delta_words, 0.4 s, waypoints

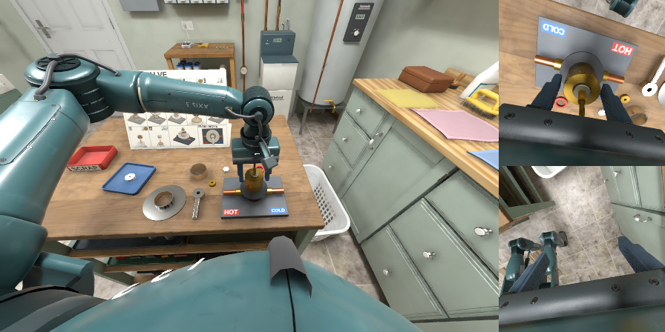R 480 214 123, 0 100 0, 99 0 -17, 110. L 14 364 313, 0 100 0, -100 0 -7, 62. Base. Head 10 46. Camera 470, 0 72 70, 100 0 0

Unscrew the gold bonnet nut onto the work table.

R right 0 L down 1 cw 52 B500500500
